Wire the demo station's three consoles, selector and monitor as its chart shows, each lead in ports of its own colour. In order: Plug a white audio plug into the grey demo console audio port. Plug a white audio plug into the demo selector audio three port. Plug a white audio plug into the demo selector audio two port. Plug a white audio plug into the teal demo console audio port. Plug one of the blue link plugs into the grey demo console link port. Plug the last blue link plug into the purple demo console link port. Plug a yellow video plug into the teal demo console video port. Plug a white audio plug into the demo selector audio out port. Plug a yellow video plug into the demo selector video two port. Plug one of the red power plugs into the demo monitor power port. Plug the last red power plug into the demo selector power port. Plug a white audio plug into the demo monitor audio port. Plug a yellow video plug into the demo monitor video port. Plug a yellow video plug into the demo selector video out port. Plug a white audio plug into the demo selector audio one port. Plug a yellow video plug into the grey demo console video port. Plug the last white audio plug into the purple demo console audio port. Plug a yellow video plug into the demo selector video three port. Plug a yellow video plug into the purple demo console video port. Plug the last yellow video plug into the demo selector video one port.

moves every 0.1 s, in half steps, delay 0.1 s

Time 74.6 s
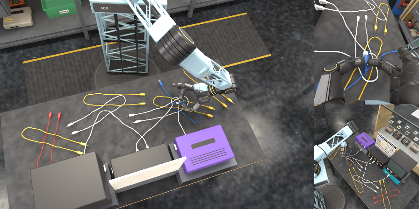C565 R558827401424564486472486595005t500483658i530594676m500512660r470594676e533696401

R538502471496428498500
R538502471498428497500
R538504471499428498500
R539506468499428498500
R541508467500428496500
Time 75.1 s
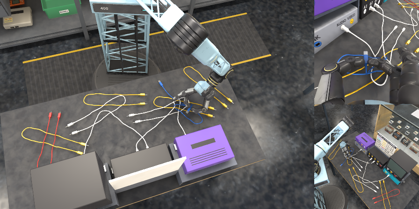C565 R569827391449564443420488558005t500483658i530594676m500512660r470594676e543688408

R541510462500428496500
R541512455500428496500
R542514450501428497500
R539514447501436497500
R530514448501446497500
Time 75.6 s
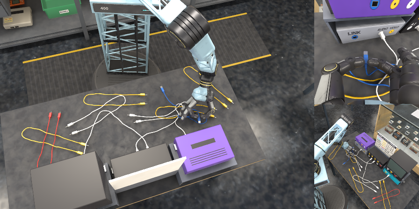C565 R581830379493565425401488499005t500483658i530594676m500512660r470595676e543681409

R521510453501464497500
R512506461501480497500
R506504478
Rt500520487i500499500m500470478r500499501
R500500500t500517490i500495502m500474483r500495502
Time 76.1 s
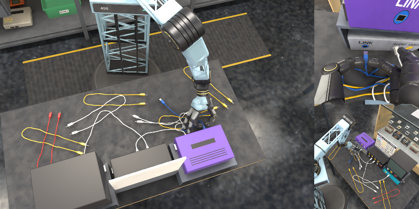C565 R586832369511566425403489477005t500483658i530594676m500512660r470595676e538679406

Rt500514492i500494502m500479487r500493503
Rt500513493i500497501m500480489r500496502
Ri500501500m500480488r500501500
Rt500513492i500504499
Rt500514492m500479487r500502499
Ri500502499r500502499
